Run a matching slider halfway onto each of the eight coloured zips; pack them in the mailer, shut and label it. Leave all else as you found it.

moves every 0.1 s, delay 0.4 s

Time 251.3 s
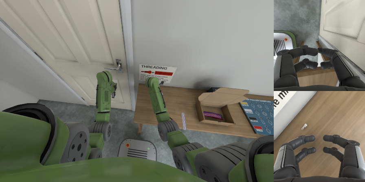C557 R546680364526595519558500419018t518483631i518517630m482517631r482483631e544631278 L448668359499598521508480598000t500500646i518489608m482489609r482512609e451631273

R502498500496500505500
hold
hold
hold
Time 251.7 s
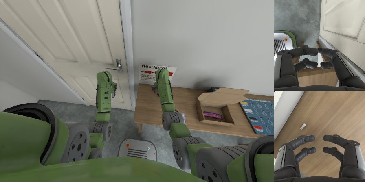C557 R547680365503600503559500419018t518483631i518517630m482517631r482483631e548625287 L448668359499598521508480598000t500500646i518489608m482489609r482512609e451631272

hold
R499500501504500496500
R499500503508499490500
R498499506513498485500
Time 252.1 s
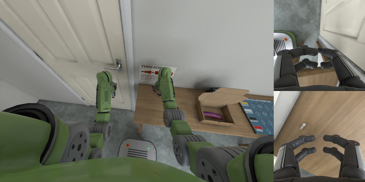C557 R548680365500600500559500419018t518483631i518517630m482517631r482483631e549625288 L448668359499598521508480598000t500500646i518489608m482489609r482512609e451631273

R497499508517498480500
R497500509519498477500
R497500511520498475500
R498501512521498474500
